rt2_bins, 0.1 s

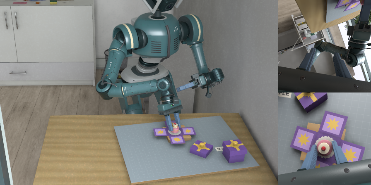R 545 -201 55, 44 5 -90, 12 -99 1, 37. L 388 -70 155, -18 -95 -24, 78 -29 55, 45. Base. Camera 1807 -1120 1054, -77 44 -47, 48 87 2

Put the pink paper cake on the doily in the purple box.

0 128 128 127 128 128 128 173 130 128 127 130 115 129 151 128 128 128
